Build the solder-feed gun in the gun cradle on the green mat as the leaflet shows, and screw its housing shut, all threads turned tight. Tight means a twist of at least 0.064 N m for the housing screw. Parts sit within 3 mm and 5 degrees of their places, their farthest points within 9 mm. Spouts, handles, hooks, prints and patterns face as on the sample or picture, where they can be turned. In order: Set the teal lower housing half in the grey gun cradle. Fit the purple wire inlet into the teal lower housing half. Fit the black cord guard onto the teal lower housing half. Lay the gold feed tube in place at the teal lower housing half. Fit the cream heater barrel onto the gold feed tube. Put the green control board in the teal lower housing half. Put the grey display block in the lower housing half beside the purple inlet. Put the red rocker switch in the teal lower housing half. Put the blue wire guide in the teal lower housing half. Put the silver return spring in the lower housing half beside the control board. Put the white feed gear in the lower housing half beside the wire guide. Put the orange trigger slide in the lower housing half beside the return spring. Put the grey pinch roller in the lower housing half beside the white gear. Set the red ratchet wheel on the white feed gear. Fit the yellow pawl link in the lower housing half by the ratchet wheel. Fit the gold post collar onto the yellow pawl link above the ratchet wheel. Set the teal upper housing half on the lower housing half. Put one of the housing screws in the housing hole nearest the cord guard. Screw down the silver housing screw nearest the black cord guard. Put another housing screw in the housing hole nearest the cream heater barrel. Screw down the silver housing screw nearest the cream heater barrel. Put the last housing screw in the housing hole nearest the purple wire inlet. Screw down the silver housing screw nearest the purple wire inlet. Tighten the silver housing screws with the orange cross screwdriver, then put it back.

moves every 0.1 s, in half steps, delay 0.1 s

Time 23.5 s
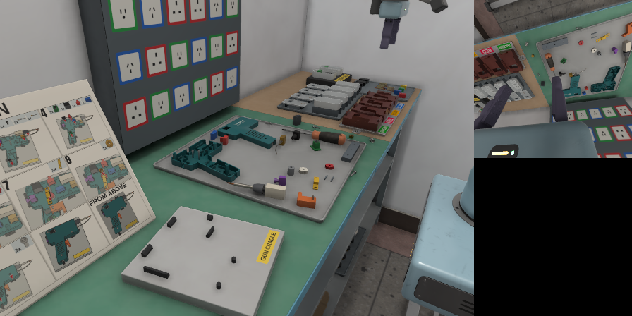C527 R580531448500600501446501416072e611445380

hold
R500506500
R500520500e500518500
R500536500e500536500
R500546500e499544502
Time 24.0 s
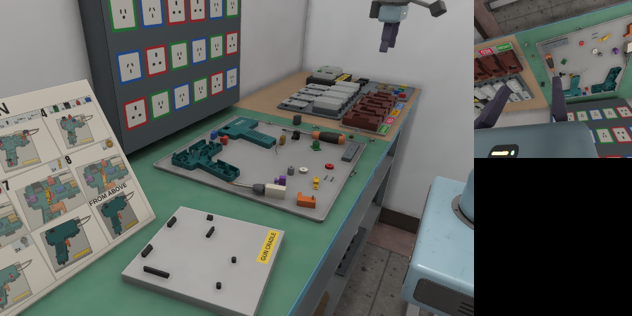C527 R580535448500600501446501416072e611449381

R500548500e499542504
R500546500e499542502
R500536500e501542498
R500522500e502536494
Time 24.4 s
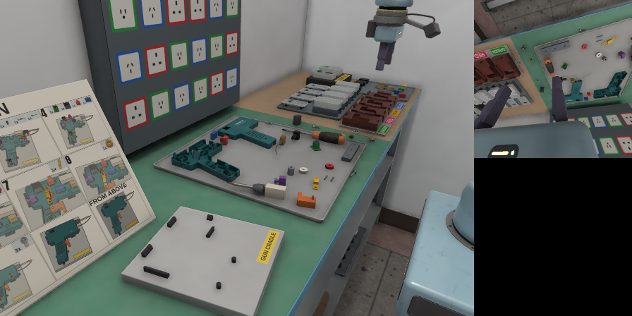C527 R580545448500600501446501416072e611458381

hold
hold
hold
hold
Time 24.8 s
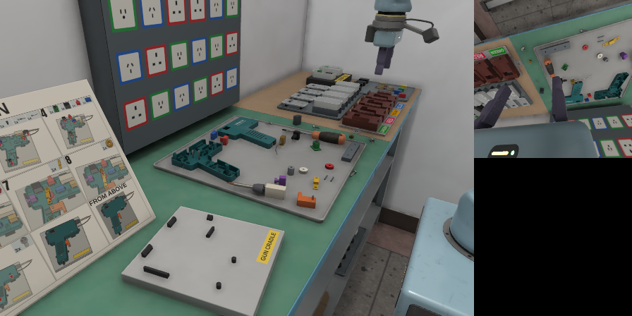C527 R580545448500600501446501416072e611460380

hold
R483508495500500500486
R461514492
R432526484500502500500
R410534480500504500500
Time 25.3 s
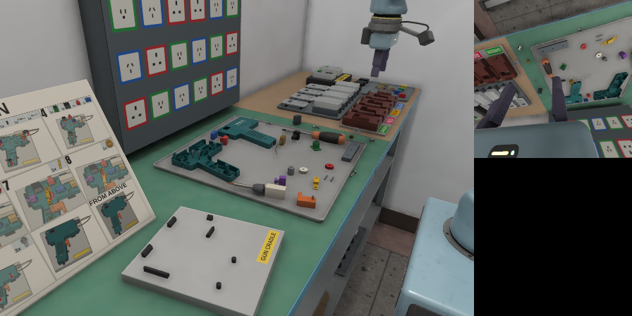C527 R575548446500600501446501416058e609461383

R393540476500504500500
R389542475500506500500
R385544474500506500500
R386544476500506500500
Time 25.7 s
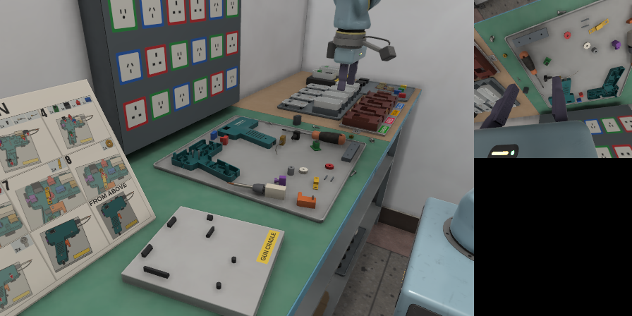C527 R549557440501600501442501418058e598464391

R387544474500506500500
R387542474500506500500
R389540475499506502500
R387542474499506502500
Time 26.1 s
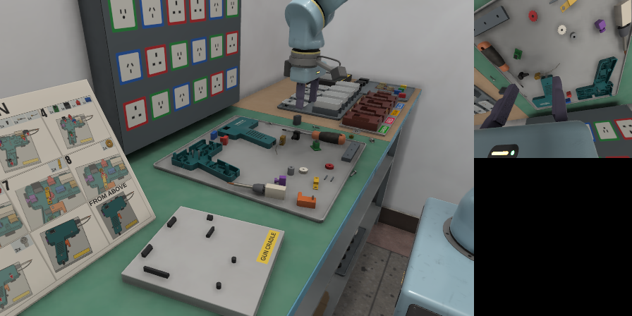C527 R527565435501600500439501421058e581471398

R389544475500506500500
R388544477502506501500
R388542477502506501500
R389542475500506500500
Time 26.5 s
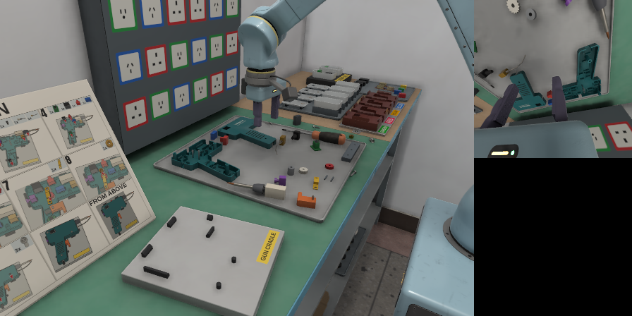C527 R503575429501600501435501424058e563481401

R393548476499506502500
R404548479499504502500
R431542486
R461534492
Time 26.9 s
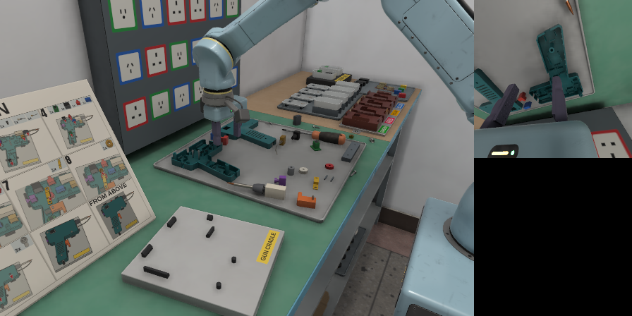C527 R480586424501600500433501426058e547495401

R484518498
hold
hold
hold
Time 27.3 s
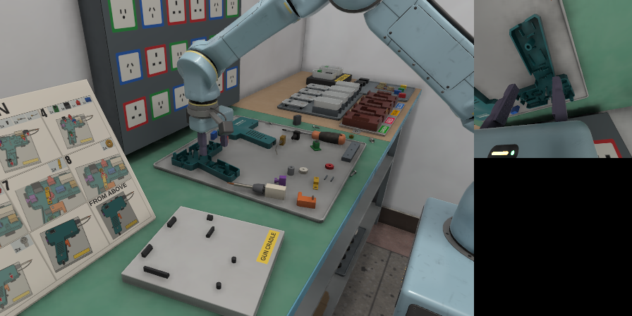C527 R478588423500600500433500426058e545497401

R501510498
R502522494
R502538494
R501548496
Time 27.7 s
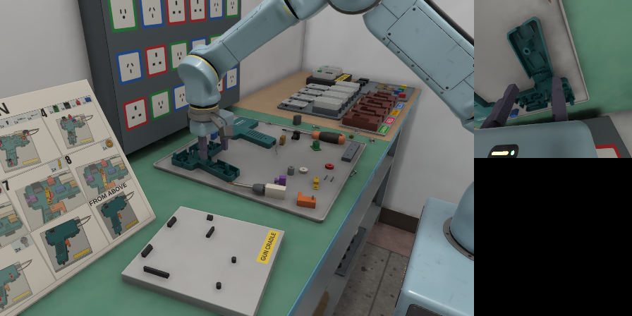C527 R478592422500600500433500426058e544499401

R500542500
R502530501
R502514501
hold
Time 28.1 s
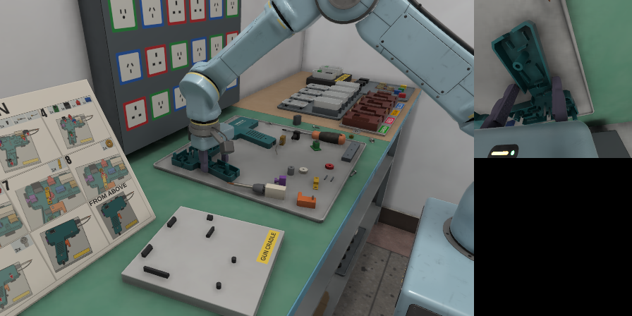C527 R478599422500600500433500426058e542502402

hold
R500500500499500502480
hold
hold
hold
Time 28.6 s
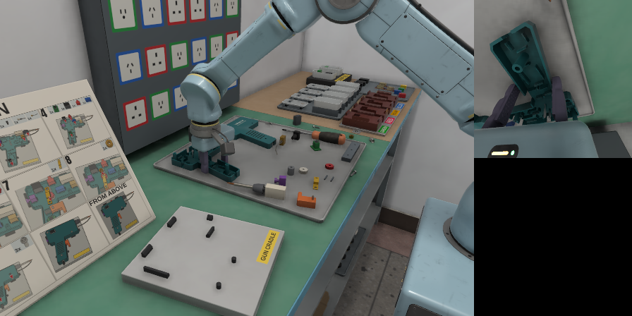C527 R478599422499600500433500426046e542501402

hold
hold
hold
R500500500500500500490
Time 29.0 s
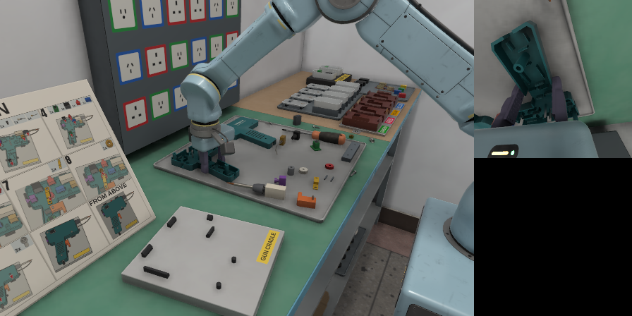C527 R478599422499600500433500426045e542501402

hold
hold
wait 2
R499482502
R501462498
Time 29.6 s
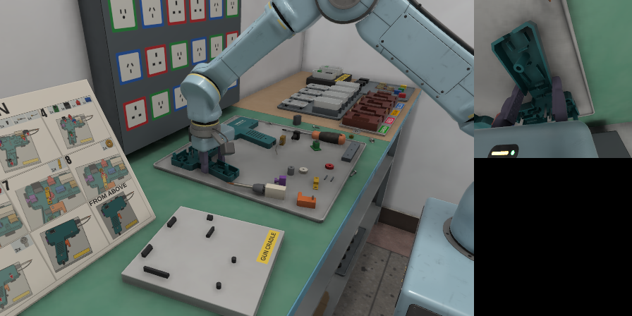C527 R478598422499600500433500426045e542501402

R501438480
R502430453e524458471
R503446418e519458458
R505474394
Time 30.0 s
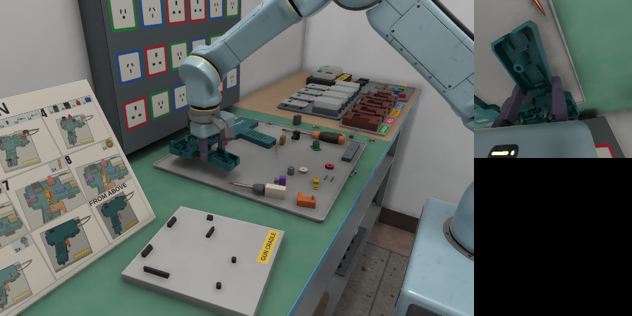C527 R478586416499600500433499426045e547493396

R506494384501498498500
R507498380500496500500
R506500382500492500500
R507500380500490500500
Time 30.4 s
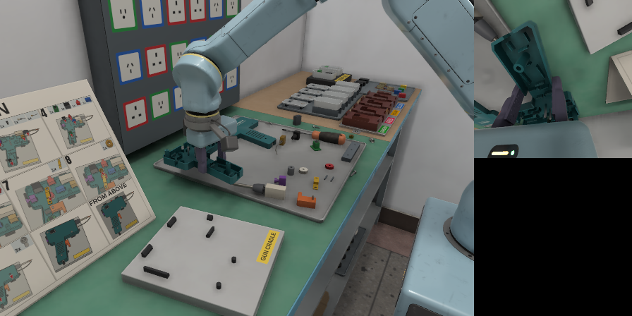C527 R480584390499600500434500425045e548488383

R506500384500488500500
R506500382498488499500
R506498382498488499500
R507500380500488500500
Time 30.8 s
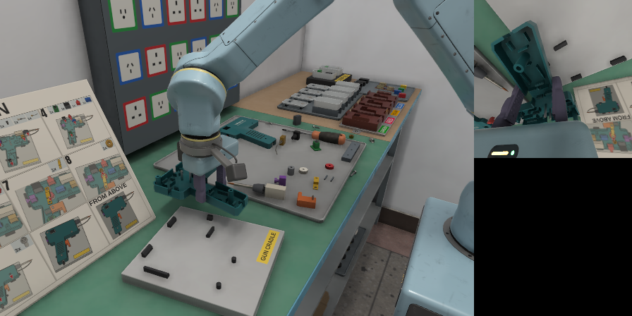C527 R482584361499600499442499419045e548486371

R505508386500488500500
R504516398500490500500
R504522431
R504524455
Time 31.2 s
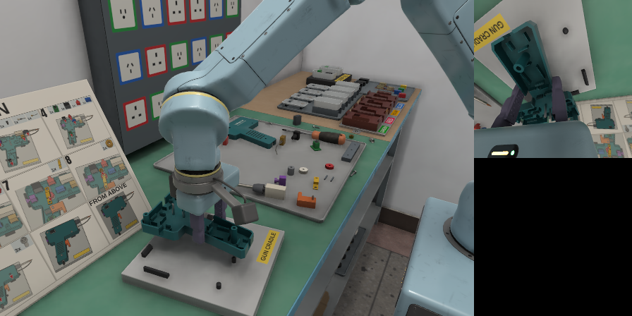C527 R483587340499600500447499415045e546488360

R500516484
hold
hold
hold
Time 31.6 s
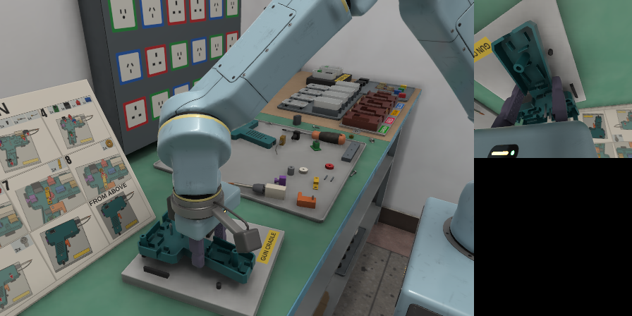C527 R484589338499600499447499415045e545489359

R502508499
R504516499500498500500
R502522499
R500524500
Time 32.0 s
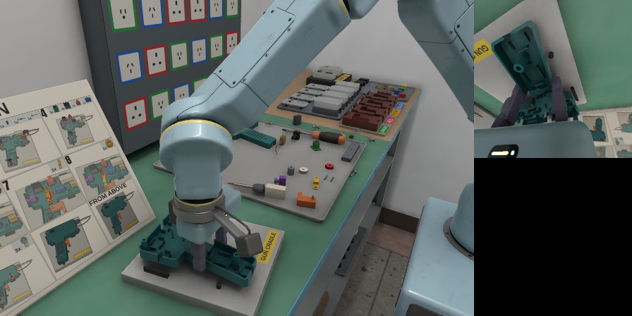C527 R484592338499600499448499415045e544490359

R500522500
R500514500
R500508500
hold
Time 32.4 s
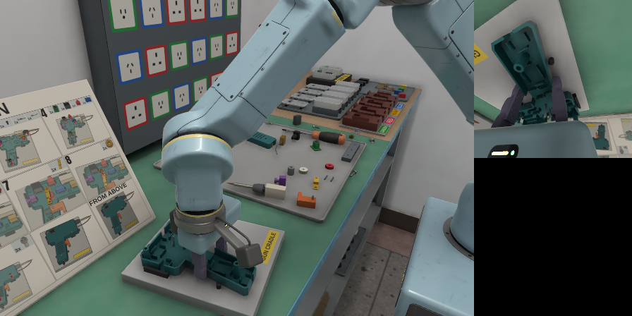C527 R484596338499600500448499415045e543492358

R500500500
hold
R500500500500500500510
R500500500500500500507
hold
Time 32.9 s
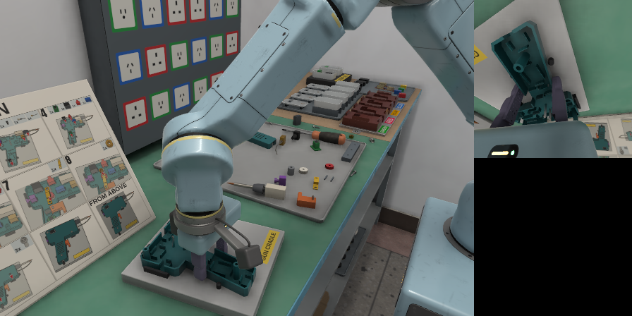C527 R484596338499600500448499415052e543492358

hold
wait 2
R499500498
R497498495
R497490495
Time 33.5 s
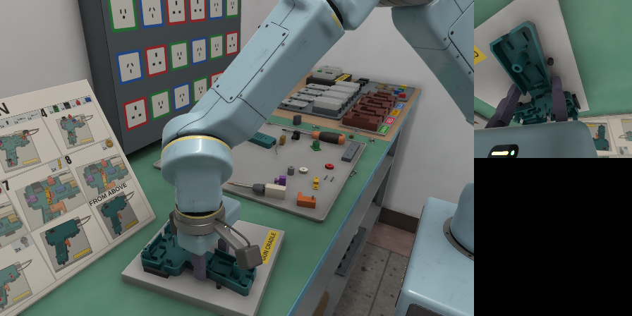C527 R484595337499600500448499415052e543492358

R498482499
R502470501
R504460507
R520452534500496500500
